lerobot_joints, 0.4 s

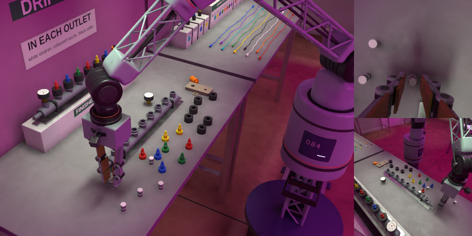R joints 38 52 82 0 46 -38, 747 -558 46, 0 0 -100, 0 -100 0, 32. Torso joints 132. Base. Camera 1437 -4 919, -73 -35 -59, -46 89 4
{"j1.pos": 38.0, "j2.pos": 51.7, "j3.pos": 82.1, "j4.pos": 0.2, "j5.pos": 46.2, "j6.pos": -38.2, "grip.pos": 18, "t1.pos": 131.9, "forward.pos": 0.0, "left.pos": 0.0, "turn_left.pos": 0.0}

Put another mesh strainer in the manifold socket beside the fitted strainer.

{"j1.pos": 38.0, "j2.pos": 51.7, "j3.pos": 82.2, "j4.pos": 0.2, "j5.pos": 46.0, "j6.pos": -38.2, "grip.pos": 8, "t1.pos": 132.0, "forward.pos": 0.1, "left.pos": 0.0, "turn_left.pos": 0.0}
